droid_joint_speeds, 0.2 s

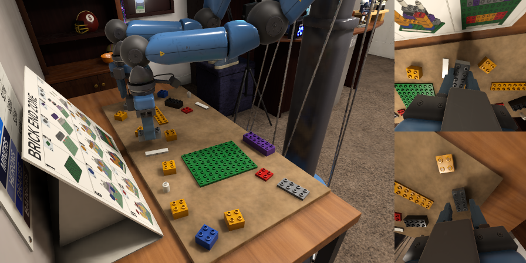R joints 8 21 77 0 -98 -47, 559 -282 60, -1 0 -100, 63 -78 0, 43. L joints -23 35 53 0 -89 5, 594 1 61, 0 0 -100, -31 -95 0, 30. Torso joints 740. Base. Camera 776 605 446, -41 -74 -54, -86 51 -4

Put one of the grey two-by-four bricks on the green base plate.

[0.00, 0.01, -0.02, 0.00, 0.01, 0.00, 0.54, 0.19, -0.54, 1.15, 0.02, -0.64, 0.04, 1.00, 0.000, 0.000, 0.000, 0.00]
